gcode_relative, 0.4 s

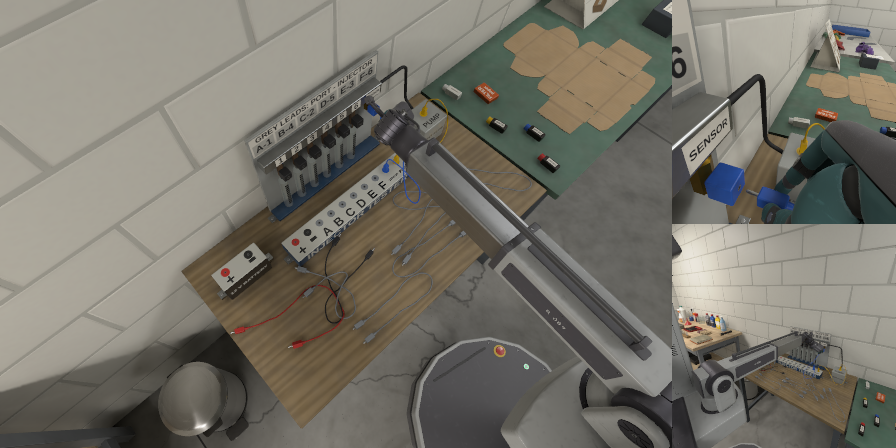R 923 -14 1003, 52 9 -85, 17 -99 -1, 0, tips 17 37 122, 16 62 122, 7 33 70, -8 28 64, -17 31 56. Base. Camera 305 491 1949, 38 -20 -90, -50 -87 -2

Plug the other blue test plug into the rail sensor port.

G91 G1 X7.0 Y1.7 Z0.3 A0.0 B-0.1 C-0.2 S0.6
